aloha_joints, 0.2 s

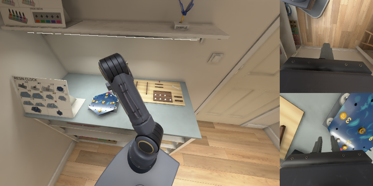R joints -11 41 -44 85 10 56 -8, 502 -375 81, 0 0 -100, 36 93 0, 26. L joints 61 -33 12 120 -6 76 -21, 171 380 251, 1 0 -100, -48 88 0, 0. Torso joints 535. Base. Head -54 49. Camera 18 -63 686, 39 -53 -75, -81 -59 0
[1.063, -0.569, 0.202, 2.097, -0.109, 1.331, -0.367, 0.00, -0.186, 0.708, -0.767, 1.476, 0.180, 0.975, -0.135, 0.23, 0.535, 0.000, 0.000, 0.000, -0.937, 0.847]

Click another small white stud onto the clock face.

[1.063, -0.569, 0.202, 2.096, -0.109, 1.331, -0.366, 0.00, -0.155, 0.629, -0.822, 1.582, 0.175, 0.928, -0.113, 0.23, 0.535, 0.000, 0.000, 0.000, -0.935, 0.847]
